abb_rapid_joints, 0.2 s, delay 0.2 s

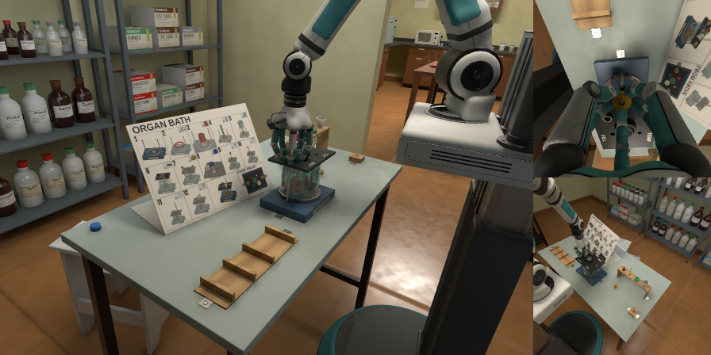R joints -18 21 128 0 31 85, 446 127 179, 0 0 -100, 39 -92 0, 23, tips 0 -19 147, 18 -6 146, 11 16 146, -12 17 147, -19 -6 146. Torso joints 771. Base. Camera 119 1001 552, 37 -82 -43, -90 -43 5
MoveAbsJ [-18.1,20.5,128.0,-0.3,31.5,85.4], vmax, fine, tool0;
g_MoveTo 23.4;
Set_thumb [0.0,-19.3,146.9];
Set_index [18.4,-5.9,146.4];
Set_middle [11.0,15.7,146.1];
Set_ring [-12.3,16.5,146.9];
Set_little [-18.8,-6.0,146.2];
Set_torso [771.4];
Set_base [0.0,0.0,0.0];

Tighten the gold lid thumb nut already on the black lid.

MoveAbsJ [-17.9,20.6,127.8,0.1,31.8,133.7], vmax, fine, tool0;
g_MoveTo 8.9;
Set_thumb [0.0,-6.9,140.6];
Set_index [4.3,1.4,137.7];
Set_middle [1.6,4.4,138.1];
Set_ring [-3.1,1.9,138.0];
Set_little [-3.9,-2.8,138.2];
Set_base [-0.2,0.0,0.0];
